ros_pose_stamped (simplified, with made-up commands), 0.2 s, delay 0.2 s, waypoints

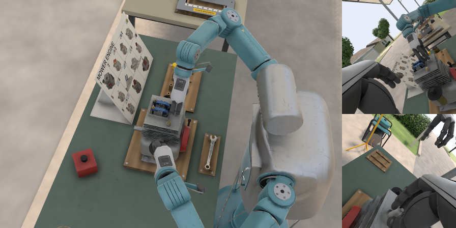R 458 -80 1031, 0 0 -100, 17 99 0, 14, tips 15 32 124, 21 61 126, 4 61 125. L 479 211 1127, 13 -32 -94, -35 87 -34, 82, tips 15 2 125, 21 -96 126, 4 -96 125. Base. Camera 459 779 2169, 1 -59 -81, -99 -14 9
right_pose: {position: {x: 0.4577, y: -0.0801, z: 1.0311}, orientation: {x: 0.086, y: 0.996, z: -0.001, w: 0.001}}
right_gripper: {position: 0.0139}
right_thumb: {thumb_x: 0.0152, thumb_y: 0.0320, thumb_z: 0.1239}
right_index: {index_x: 0.0213, index_y: 0.0608, index_z: 0.1255}
right_middle: {middle_x: 0.0040, middle_y: 0.0610, middle_z: 0.1252}
left_pose: {position: {x: 0.4793, y: 0.2110, z: 1.1274}, orientation: {x: -0.187, y: 0.967, z: -0.170, w: 0.034}}
left_gripper: {position: 0.0824}
left_thumb: {thumb_x: 0.0150, thumb_y: 0.0018, thumb_z: 0.1246}
left_index: {index_x: 0.0207, index_y: -0.0956, index_z: 0.1257}
left_middle: {middle_x: 0.0041, middle_y: -0.0957, middle_z: 0.1255}
base: {forward: 0.0000, left: 0.0000, turn_left: 0.000}

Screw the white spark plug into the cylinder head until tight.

right_pose: {position: {x: 0.4584, y: -0.0806, z: 1.0304}, orientation: {x: -0.353, y: 0.936, z: -0.003, w: 0.002}}
right_gripper: {position: 0.0126}
right_thumb: {thumb_x: 0.0154, thumb_y: 0.0324, thumb_z: 0.1239}
right_index: {index_x: 0.0213, index_y: 0.0600, index_z: 0.1246}
right_middle: {middle_x: 0.0040, middle_y: 0.0617, middle_z: 0.1255}
left_pose: {position: {x: 0.4790, y: 0.2102, z: 1.1272}, orientation: {x: -0.185, y: 0.967, z: -0.170, w: 0.032}}
left_thumb: {thumb_x: 0.0150, thumb_y: 0.0022, thumb_z: 0.1248}
left_index: {index_x: 0.0207, index_y: -0.0958, index_z: 0.1257}
left_middle: {middle_x: 0.0041, middle_y: -0.0962, middle_z: 0.1255}
base: {forward: 0.0002, left: -0.0003, turn_left: 0.000}
